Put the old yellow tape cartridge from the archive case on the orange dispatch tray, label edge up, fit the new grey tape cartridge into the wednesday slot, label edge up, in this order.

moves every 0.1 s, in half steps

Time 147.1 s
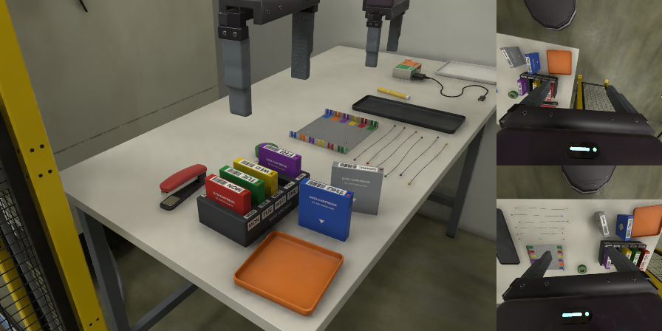C530 R563564460500600500444500417110e638484469 L504542360500600500444500417110e559475307

R503498501 L503498501
L503498498
L501498494501500502500
L497494488504500502500
L491492480506500501500
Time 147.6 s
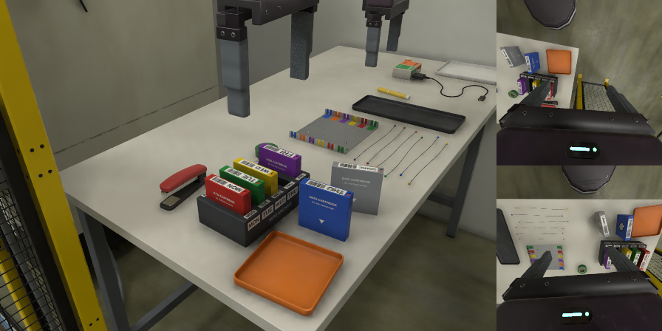C530 R563563460500600500444500417110e637484469 L503542358499600502444501417110e559475305

R503500498 L485490471508498502500
L481490462512498504500
L479490454513500505500
L477490448515500504500e509514460
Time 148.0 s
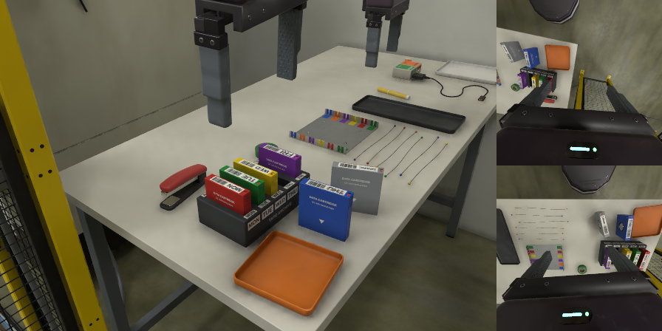C530 R563564460500600500444500417110e637484469 L499540350497599510444507417110e561478297

L476494444518500505500e510520454
L477500441519502507500e509530448
L477506438521504505500e508538444
L477514438523504506500e507544442
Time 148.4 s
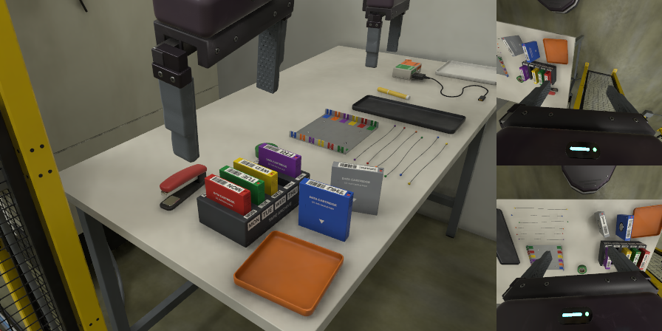C530 R563564460500600500444500417110e637484469 L493540337494597525443517420110e564485284

L477524441524506508500
L480534449524508508500
L482544459526510507500
L484556472527514508500
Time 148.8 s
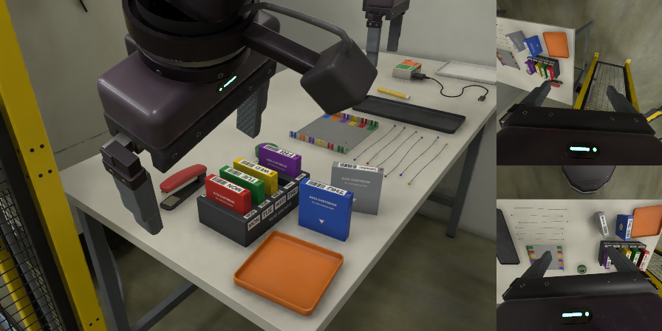C530 R563564460500600500444500417110e637484469 L487548326491589544437529428110e565499271

L485566488528518510500
L486574507527522511500
L489578529526526514500e476592485
L493582553526532516500e467594498
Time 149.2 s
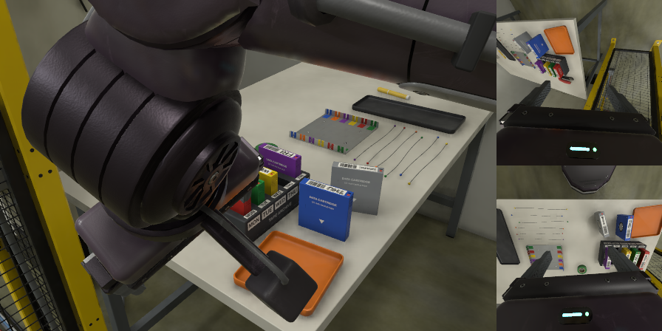C530 R562564460500600500444500417110e637484469 L483564327494577564423537448110e561519264

L495580578524536518500e456594513
L501578601522540522500e453594527
L510570621520544525500e446586541
L516558641517548529500e438572559
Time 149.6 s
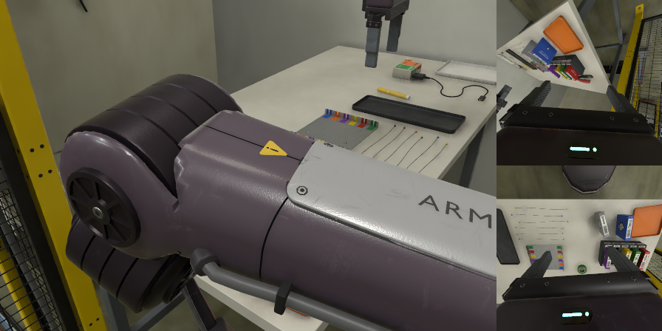C530 R562564460500600500444500417110e638484469 L482582348505564576407530481110e551538270

L525552655515552533500e436558572
L534544661513554537500e435544582
L543530664509558542500e440528594
L552518663507560546500e440512604
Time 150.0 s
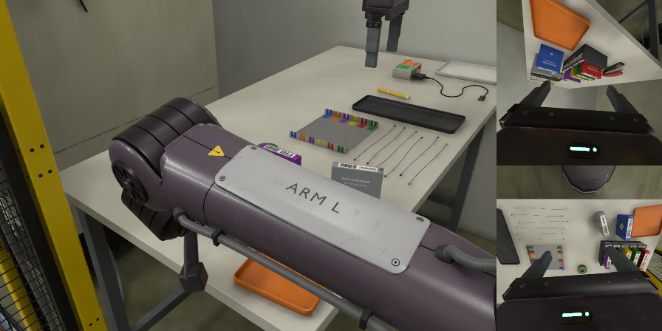C530 R562564460500600500444500417110e638484469 L489592383521560577403503524110e538548287

L556510655506560549500e448496605
L559506644504560553500e453478606
R504498499 L558502629502560557500e461466606
L554500613499560556500e473458607
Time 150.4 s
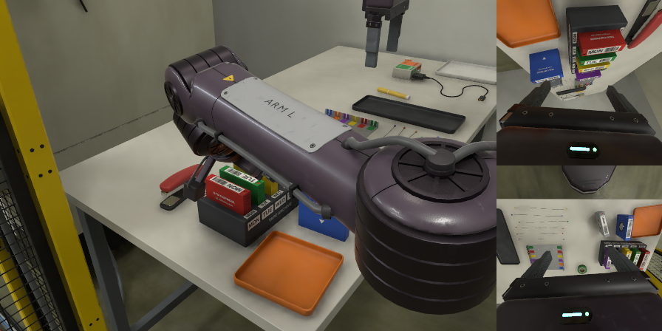C530 R562564460500600500444500417110e638484469 L501594416530568567431467565110e528544310

L548502593495558557500e480446603
L536504572493554558500e491442593
Re494502499 L523504555489552556500e498442583
L512502543488548554500e507440582
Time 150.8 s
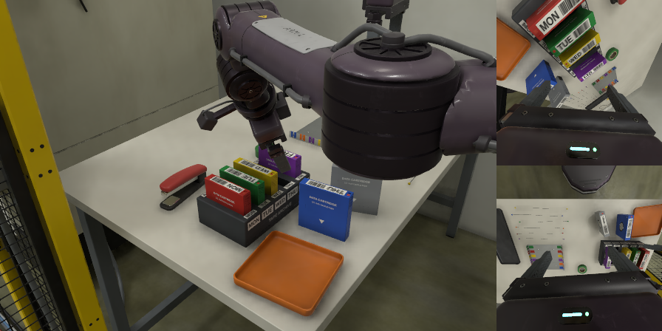C530 R562563460500600500444500417110e638483469 L509595433523583550483452586110e525531330

L500498532487544552500e513442573
L490488524488542549500e518440565
L482488517486540548500e520448559
L476484511487536545500e523450552
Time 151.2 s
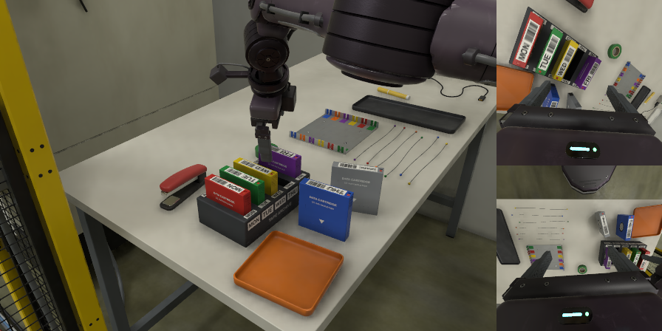C530 R563564460500600500444500417110e638484469 L507594439503593537529464589110e529519343

L474480508486530541500e525452548
L472476505486526536500e525460541
L473474503488524532500e523466538
L474476501489520529500e521472531
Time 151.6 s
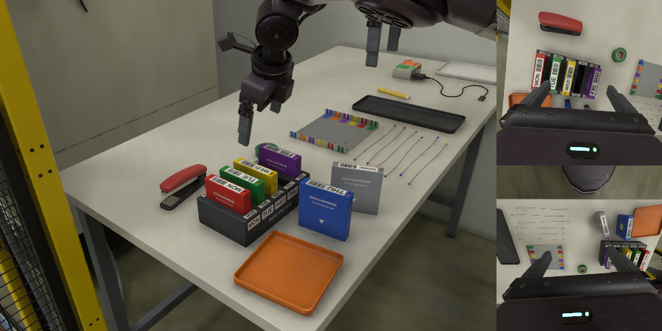C530 R563564460500600500444500417110e638484469 L500589441484595528556485582110e534509350

L478476500490514524500e521478527
L483480500492510517500e517484522
L487484499495508513500
L493490497497506507500
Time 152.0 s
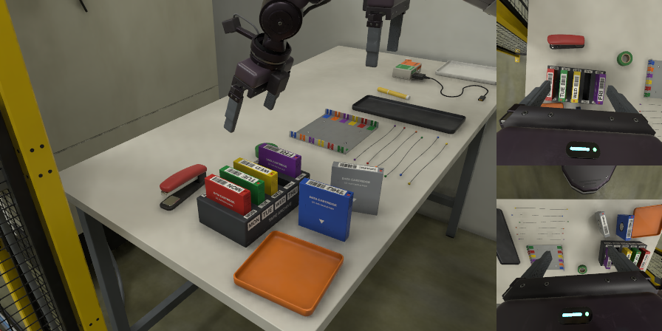C530 R563564460500600500444500417110e638484469 L496585441472593525564499577110e538504354

L498496497499502503500
hold
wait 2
L503498498
hold
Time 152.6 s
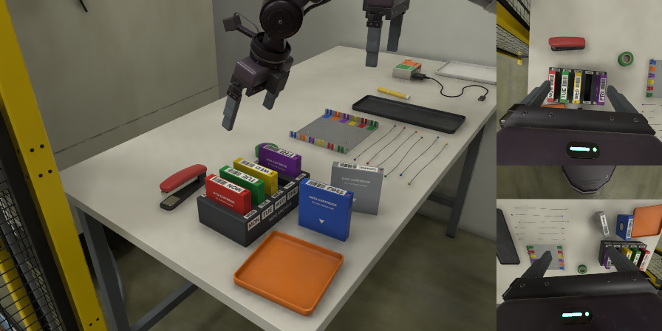C530 R563564460500600500444500417110e638484469 L495585441472593524565500576110e538504354

L505496497
hold
hold
hold
L502520496500500500460
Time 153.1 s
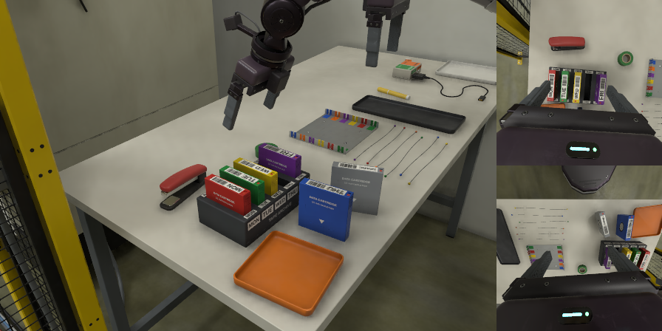C530 R563564460500600500444500417110e638484469 L496584441472593525565500576110e538503354

L502544496500500500460
L501566497500500500460
L501578497
L502568499
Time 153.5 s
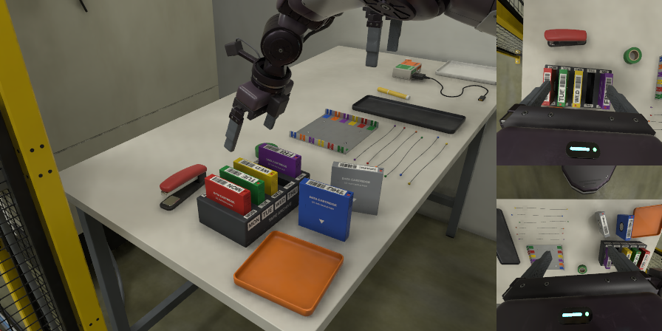C530 R563564460500600500444500417110e638484469 L495596441472593524565500576110e535510355

L503550498501500502460
L502530496499500503460
L502516496500500500460
L502506499500500500460
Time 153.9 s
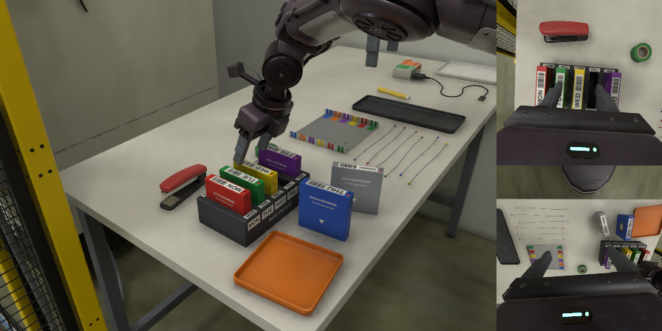C530 R563564460500600500444500417110e638484469 L495606441471593524565500576057e534514356

hold
hold
hold
hold
hold
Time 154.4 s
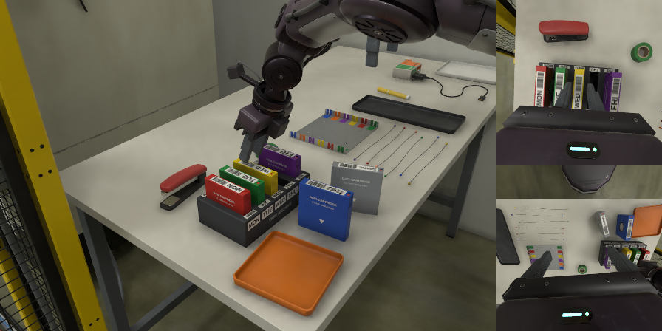C530 R563564460500600500444500417110e638484469 L495606441471593524565501576030e534515356

L504514495
L504530492502500499500
L504536495
L502532496
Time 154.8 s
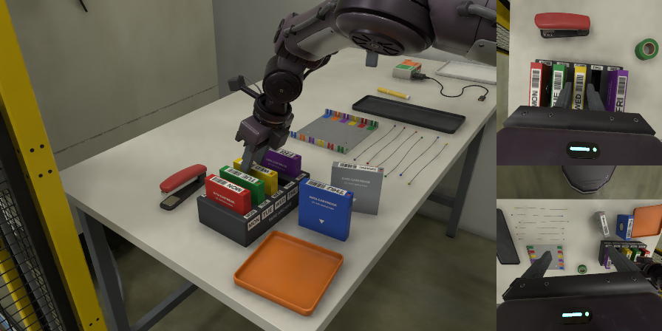C530 R563564460500600500444500417110e638484469 L496613440472593524565500576030e534517356

L502528499
L502522499
L503510498
hold
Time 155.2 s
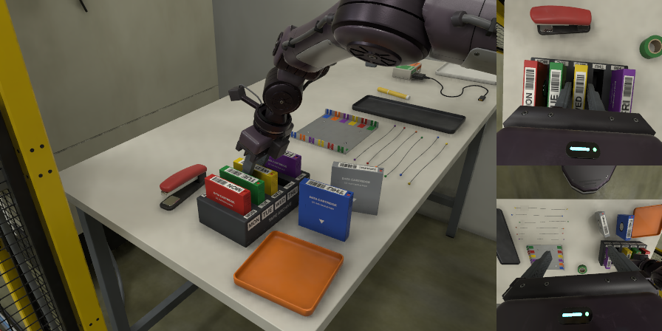C530 R563564460500600500444500417110e638484469 L496617440472593525565500576030e533520357

hold
L502498499500500500470
hold
hold
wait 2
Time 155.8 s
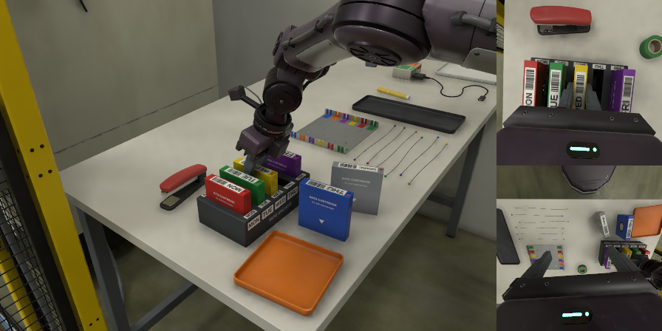C530 R563564460500600500444500417110e638484469 L496617440472593524565500576022e533520357

hold
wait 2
L502482496e504490507
L502460496
L502436499
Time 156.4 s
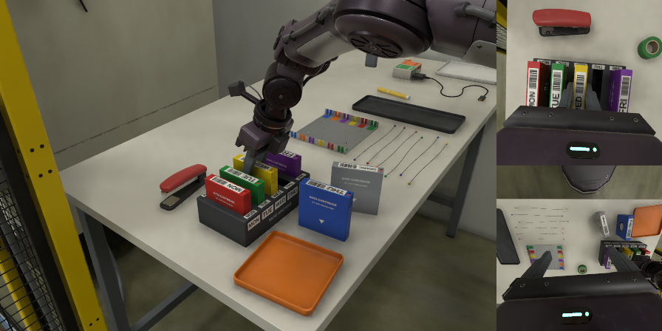C530 R563564460500600500444500417110e638484469 L496615440472593524565500576022e534517356

L502422499
L503410498
L502404496
L506406484500504500500
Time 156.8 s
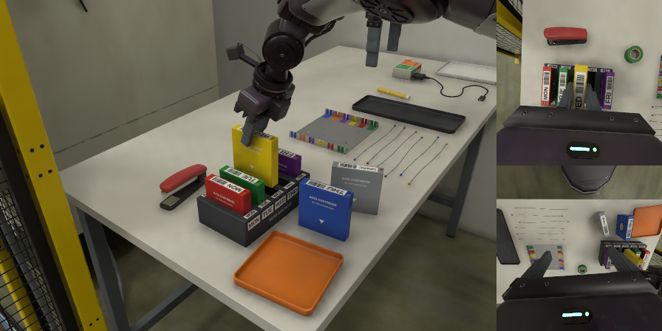C530 R563564460500600500444500417110e638484469 L496595440472593525565500576022e535508353

L513414465500510500500
L521440435500518500500e498458429
L528468413500524500500
L530486402500526500500
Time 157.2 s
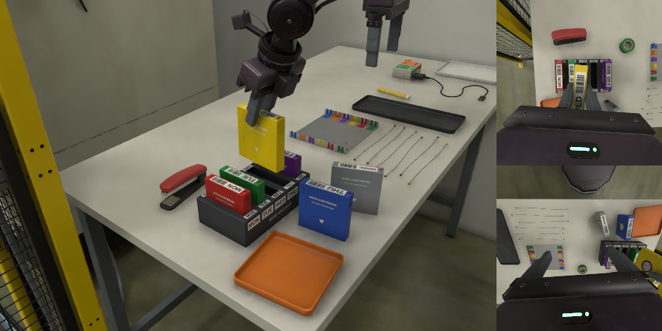C530 R563564460500600500444500417110e638484469 L500581428474593528574500567022e535499337

L532496401500526500500
L533502403499526498500
L534508404499526498500
L532524408500526500500e503540401
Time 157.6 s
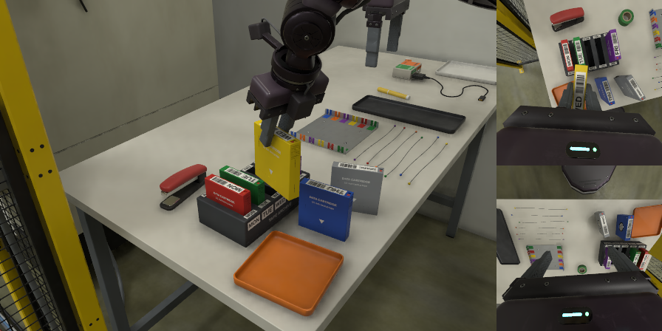C530 R563564460500600500444500417110e638484469 L507582406481593532586500551022e535500312

L529542418498526501500e501554415
L520568443497524499500e493562447
L510586472499520498500
L506590491
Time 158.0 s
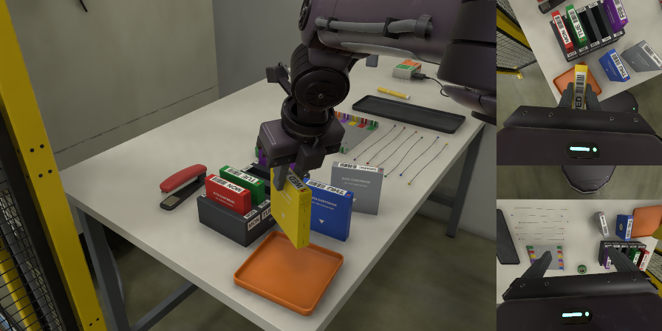C530 R563563460500600500444500417110e638484469 L511596393487593535594500535022e534513298

L504578499500504500500e484544508
L504554499
L503534498
L503514498
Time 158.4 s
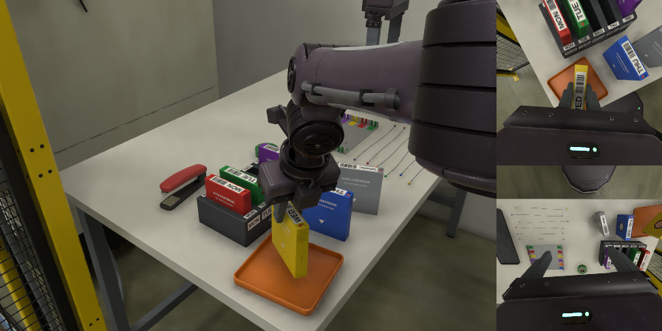C530 R562564460500600500444500417110e638484469 L511610393488593535594500533022e532520299

hold
hold
hold
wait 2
L502498503
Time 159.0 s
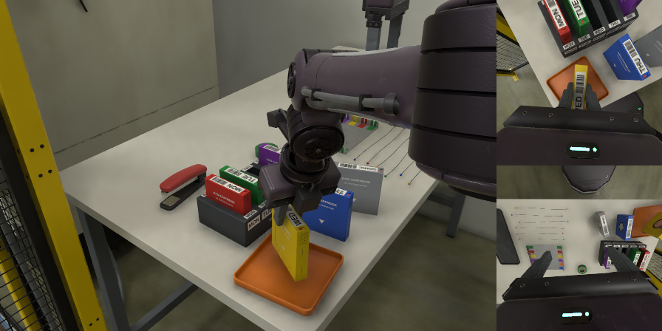C530 R562564460500600500444500417110e638484469 L511610393488593535594500534022e532520299

hold
hold
hold
L504508499501498502500
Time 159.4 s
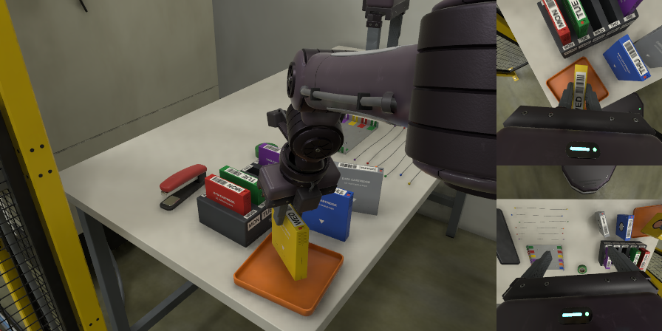C530 R563564460500600500444500417110e638484469 L511611393488593535594500533022e532520300

L504520499
L504524499
L502518499e494516506
L502512499e495520503
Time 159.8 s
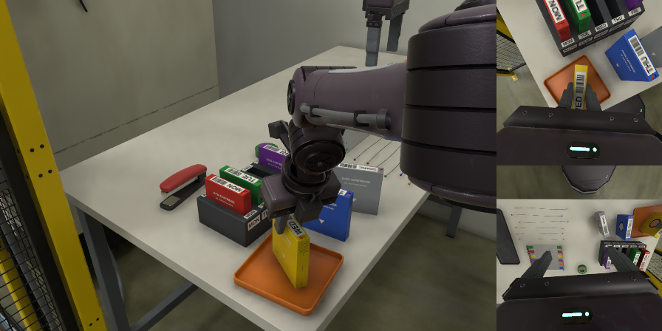C530 R563564460500600500444500417110e638484469 L511615393487593535594500534022e531522300

L503510501500500500526e497514502
Le498506504
hold
hold
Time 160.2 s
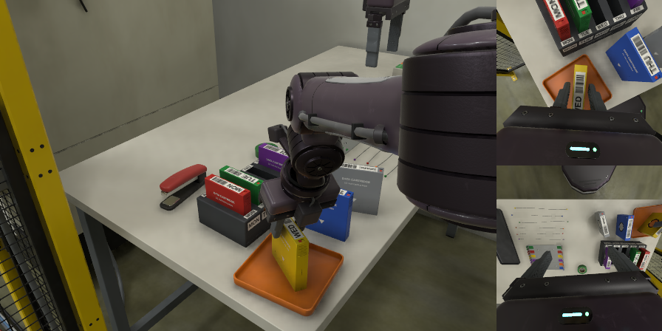C530 R563563460500600500444500417110e638484469 L511617393487593535594500534042e531524300

hold
hold
hold
hold
L504472499
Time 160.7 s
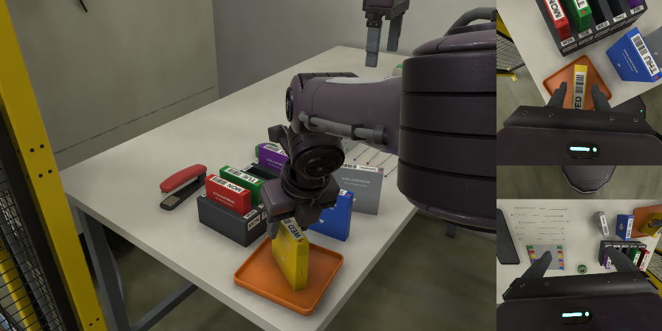C530 R563564460500600500444500417110e638484469 L511616393487593535594500534048e531524300

L506444501500502500540
L518426519498508501540
L536426539496516501540
L556448561493526500540
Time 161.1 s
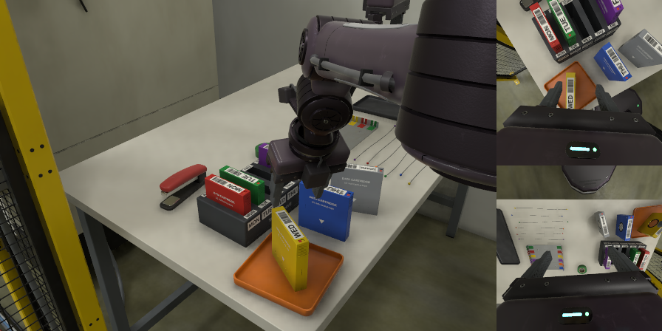C530 R563563460500600500444500417110e638484469 L516601399490593535597501526072e531519302

L569478577490532500540
L573494583490536500531e485472607
L573498583490536500500
L575498582491536501500
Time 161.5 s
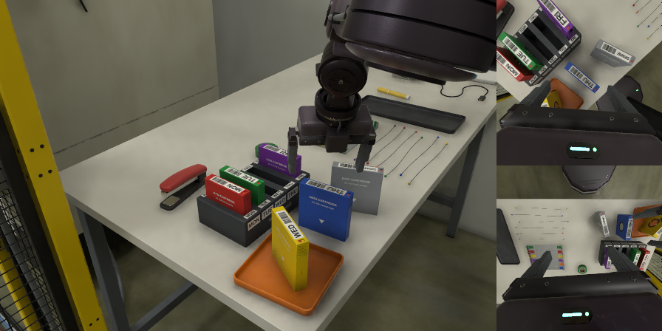C530 R562564460500600500444500417110e637484469 L532600417499596529600502499110e529513323

L576500581491536501500
L575504579490536500500
L570508576492534498500
L555522560494526499500
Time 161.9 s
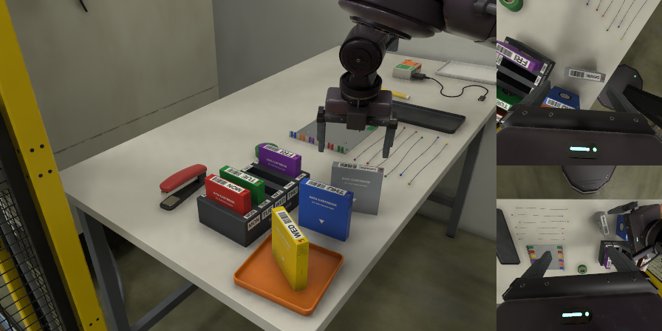C530 R563564460500600500443500418109e638484469 L547602435506598521596500473110e532512347

L538532542496518501500
L526530521e516506545
L515526504e512502533
hold
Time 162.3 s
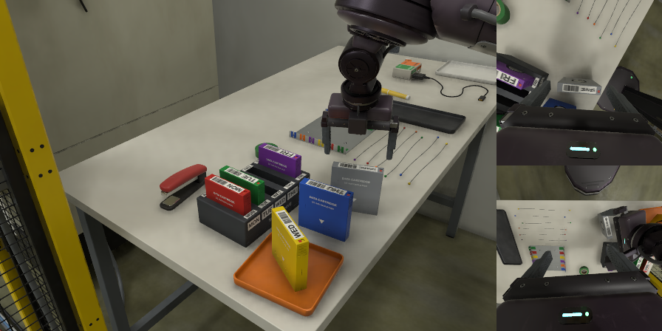C530 R564565461502600501444502417109e637484469 L550607439511597523595497469110e533515353

hold
hold
hold
R508490504
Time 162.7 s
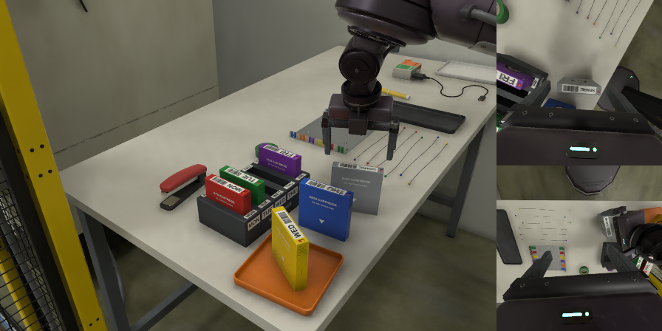C530 R564565461502600501444502417109e637484468 L550607439511597523595497469110e533515353

R526492516 L506508494
R548494532
R568500543 L501500497
R572500546e566508526
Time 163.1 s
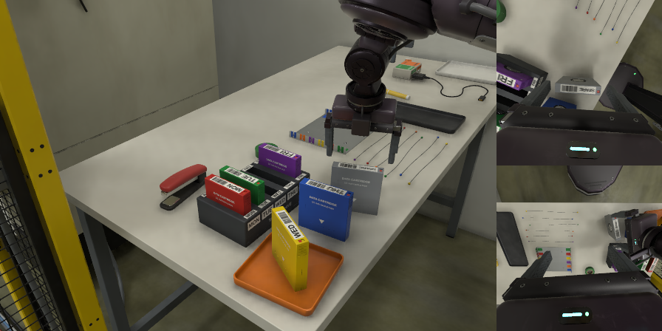C530 R575564469500600500444500417110e648485474 L551608439507598520595500468110e534514356

R566502540
R548500528
R532500519
R517500508
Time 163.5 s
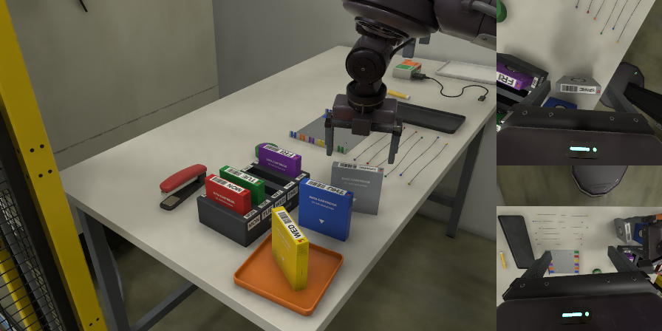C530 R585565475500600500444500417110e659487478 L551608439506598519595500468110e534514356

hold
R501498497
hold
L502502496
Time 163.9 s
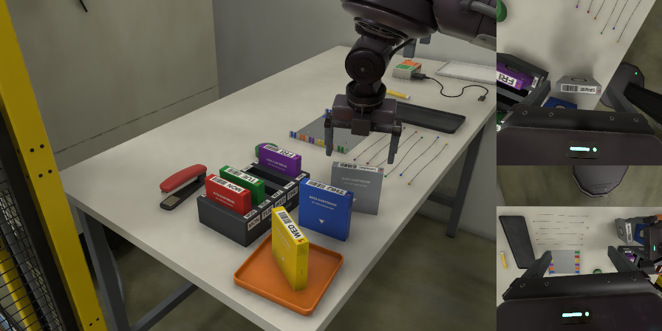C530 R585565475500600500444500417110e660487478 L551608439506598519595500468110e534514356

L500518493
L499538491502500499500
L497550492
L498550494
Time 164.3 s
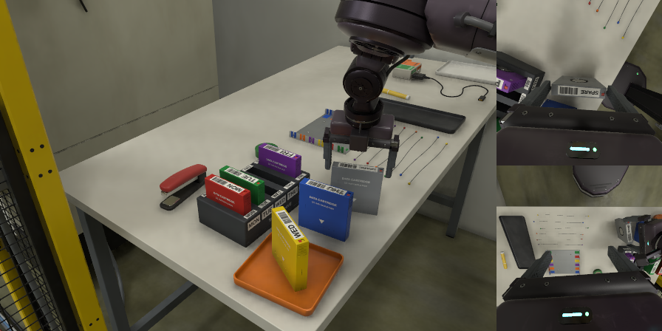C530 R585565475500600500444500417110e660487478 L551617438507598520595500468110e533518356

L501540497
L502528499
L502514499
hold
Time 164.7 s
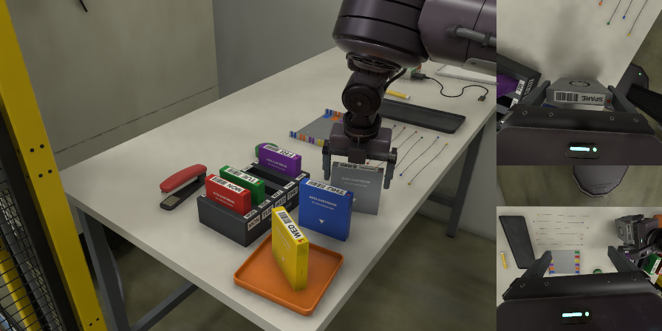C530 R585565475500600500444500417110e660487478 L551622438507598520595500468110e533522358

hold
L501498497500500500460
L501498497500500500460
L501498497500500500460
hold
L501498497501500502460
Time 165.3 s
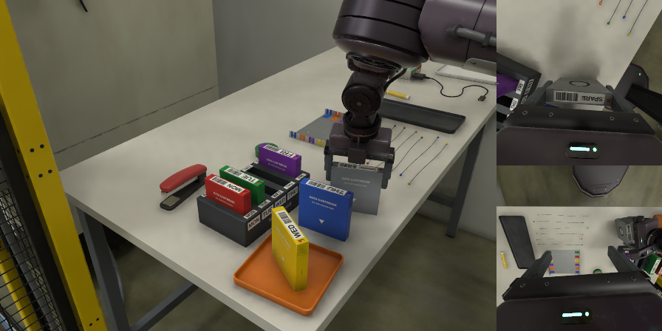C530 R585565475500600500444500417110e660487478 L551622438507598520595500468102e533522358

L501498497501500502490
L501498497500500500490
L501498497500500500490
hold
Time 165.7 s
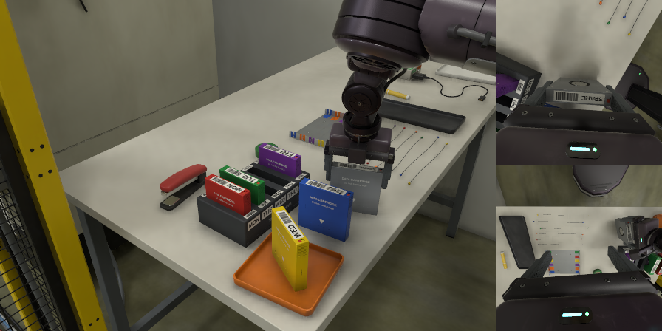C530 R585565475500600500444500417110e660487478 L550622438507598520595500468102e533522358

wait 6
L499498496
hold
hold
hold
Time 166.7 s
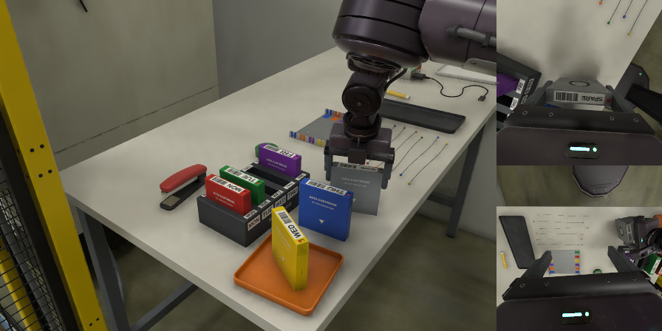C530 R585565475500600500444500417110e660487478 L550622438507598520595500468102e533522357

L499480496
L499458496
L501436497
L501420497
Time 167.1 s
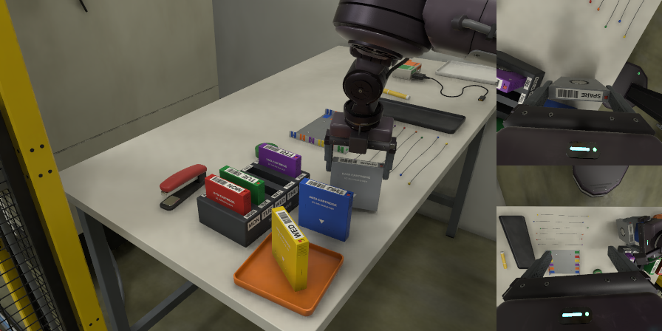C530 R585565475500600500444500417110e660487478 L550614438506598520595500468103e533518355

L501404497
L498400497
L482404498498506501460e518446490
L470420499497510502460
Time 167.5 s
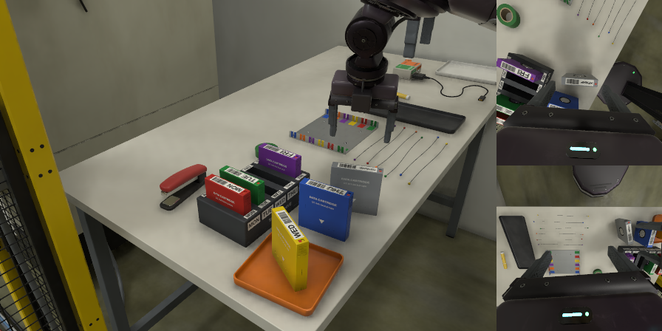C530 R585565475500600500444500417110e660487478 L549593438506598520594501466092e535506351

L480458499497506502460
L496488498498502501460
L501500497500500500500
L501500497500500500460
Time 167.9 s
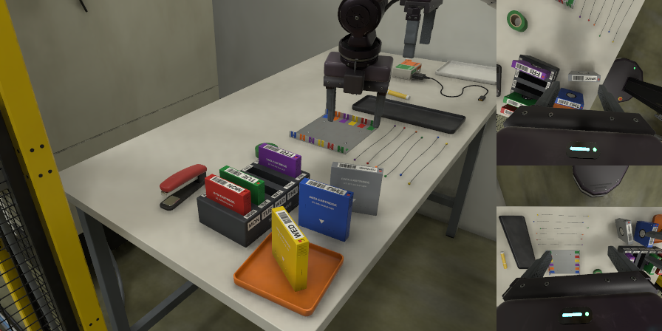C530 R585565475500600500444500417110e660487478 L546588438506598518593501463068e537503352

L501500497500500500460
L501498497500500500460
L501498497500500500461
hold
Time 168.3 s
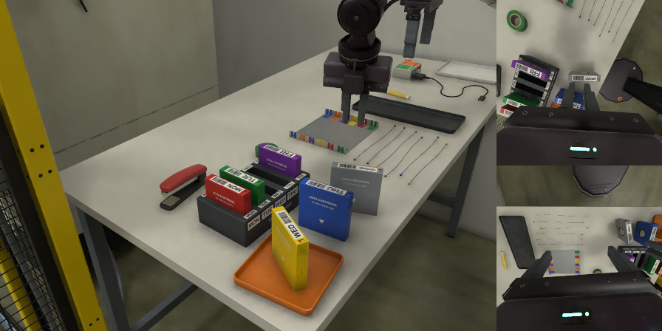C530 R585565475500600500444500417110e660487478 L546588438506598518593501463010e537503352

hold
L509518499502500499540
L516538499502500499540
L519558499502500499540
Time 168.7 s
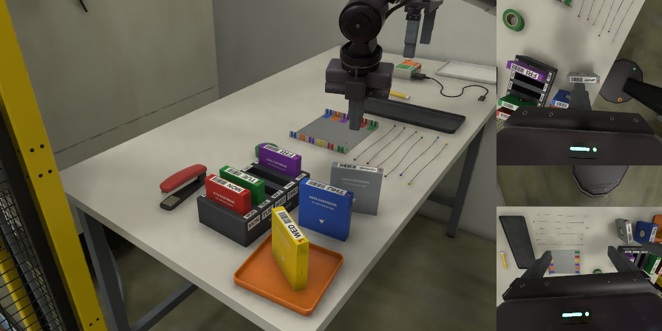C530 R585564475500600500444500417110e660487478 L547592438507598518593501463000e536505353

L518568502502498499540
L514562500502498499540
L508546497502500499540
L503528498502500499540
